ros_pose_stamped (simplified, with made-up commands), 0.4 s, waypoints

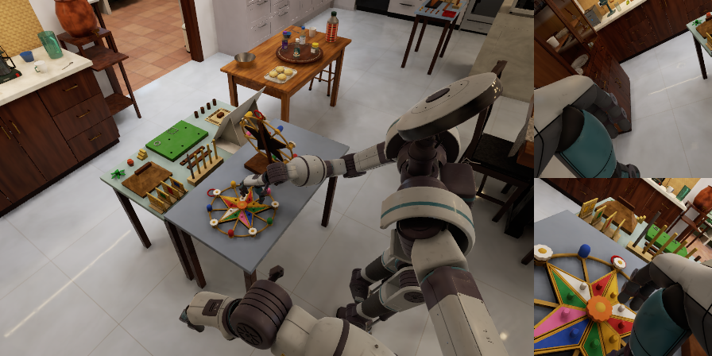R 660 -157 901, 6 -1 -100, 96 -29 6, 73, tips 21 11 153, 34 104 155, 9 104 154. L 465 583 1330, 4 0 -100, -100 0 -4, 50, tips 21 -23 153, 34 -93 155, 9 -93 155. Base. Camera 260 801 2085, 22 -66 -71, -95 -30 -2
right_pose: {position: {x: 0.6604, y: -0.1573, z: 0.9007}, orientation: {x: 0.803, y: 0.595, z: 0.019, w: 0.023}}
right_gripper: {position: 0.0728}
right_thumb: {thumb_x: 0.0208, thumb_y: 0.0113, thumb_z: 0.1533}
right_index: {index_x: 0.0338, index_y: 0.1045, index_z: 0.1547}
right_middle: {middle_x: 0.0089, middle_y: 0.1045, middle_z: 0.1542}
left_pose: {position: {x: 0.4651, y: 0.5835, z: 1.3297}, orientation: {x: -0.707, y: 0.707, z: -0.012, w: 0.013}}
left_gripper: {position: 0.0502}
left_thumb: {thumb_x: 0.0211, thumb_y: -0.0228, thumb_z: 0.1531}
left_index: {index_x: 0.0338, index_y: -0.0933, index_z: 0.1547}
left_middle: {middle_x: 0.0088, middle_y: -0.0934, middle_z: 0.1547}
base: {forward: 0.0000, left: 0.0000, turn_left: 0.000}

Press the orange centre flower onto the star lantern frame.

right_pose: {position: {x: 0.5676, y: -0.1667, z: 0.9547}, orientation: {x: 0.808, y: 0.589, z: 0.016, w: 0.019}}
right_gripper: {position: 0.0749}
right_thumb: {thumb_x: 0.0209, thumb_y: 0.0100, thumb_z: 0.1533}
right_index: {index_x: 0.0337, index_y: 0.1052, index_z: 0.1546}
right_middle: {middle_x: 0.0088, middle_y: 0.1053, middle_z: 0.1542}
left_pose: {position: {x: 0.4647, y: 0.5830, z: 1.3298}, orientation: {x: -0.707, y: 0.707, z: -0.012, w: 0.014}}
left_gripper: {position: 0.0506}
left_thumb: {thumb_x: 0.0213, thumb_y: -0.0223, thumb_z: 0.1530}
base: {forward: -0.0001, left: 0.0001, turn_left: 0.000}
